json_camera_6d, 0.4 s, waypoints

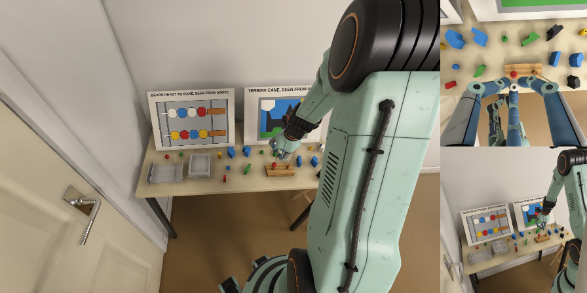R 250 22 778, 0 43 90, 88 44 -21, 16, tips 0 -16 146, 15 9 146, -12 7 145. Base. Camera 1519, 0 -66 -75
{"arm": {"position": [0.250, 0.022, 0.778], "rotation": [0.483, -0.789, 0.379, 0.875, 0.436, -0.209], "gripper": 0.016, "thumb": [0.000, -0.016, 0.146], "index": [0.015, 0.009, 0.146], "middle": [-0.012, 0.007, 0.145]}, "base": [0.000, 0.000, 0.000]}

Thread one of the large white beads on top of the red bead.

{"arm": {"position": [0.250, 0.059, 0.820], "rotation": [0.485, -0.787, 0.382, 0.874, 0.440, -0.205], "gripper": 0.001, "thumb": [0.000, -0.009, 0.143], "index": [0.004, 0.002, 0.141], "middle": [-0.003, 0.004, 0.141]}, "base": [0.000, 0.000, 0.000]}
